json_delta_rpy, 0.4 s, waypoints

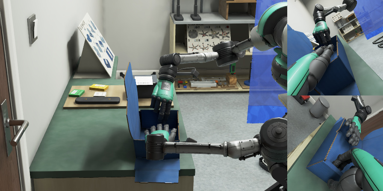R 508 -87 43, 21 1 -98, 7 100 3, 16, tips 15 31 124, 24 62 125, 6 62 125, -10 41 65, -21 40 58. L 508 127 6, -15 -46 -87, -2 89 -46, 28, tips 51 -105 74, 27 -143 97, 4 -153 102, -18 -145 98, -40 -123 85. Base. Camera 591 1396 682, -1 -94 -35, -100 1 -1

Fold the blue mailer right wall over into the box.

{"right": {"position": {"x": -1.7, "y": -0.7, "z": 1.2}, "grip": 0.15, "thumb": {"thumb_x": 0.1, "thumb_y": -0.4, "thumb_z": 0.1}, "index": {"index_x": 0.4, "index_y": -1.1, "index_z": -0.1}, "middle": {"middle_x": 1.0, "middle_y": -1.0, "middle_z": -1.0}, "ring": {"ring_x": 0.0, "ring_y": 0.1, "ring_z": 0.1}, "little": {"little_x": -0.5, "little_y": 0.1, "little_z": -0.9}}, "left": {"position": {"x": -0.1, "y": -0.4, "z": -0.9}, "rotation": {"roll": -0.1, "pitch": 0.0, "yaw": 0.0}, "thumb": {"thumb_x": -0.4, "thumb_y": -0.3, "thumb_z": 0.6}, "index": {"index_x": -0.1, "index_y": 0.4, "index_z": 0.1}, "middle": {"middle_x": 0.0, "middle_y": -0.3, "middle_z": -0.6}, "ring": {"ring_x": 0.4, "ring_y": 0.6, "ring_z": 0.6}, "little": {"little_x": 0.1, "little_y": 0.3, "little_z": 0.5}}}
